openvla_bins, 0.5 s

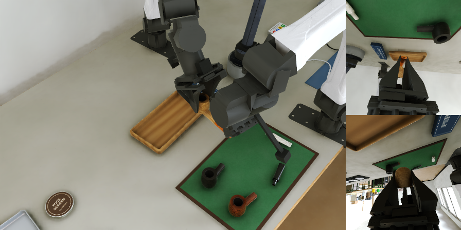R 70 -25 899, 39 88 26, 80 -47 37, 36. L 133 42 844, -30 23 93, -81 45 -37, 13. Camera 772, -4 -66 -75

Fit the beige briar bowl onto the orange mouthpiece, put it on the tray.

127 128 127 128 129 129 108 126 128 127 128 129 130 29
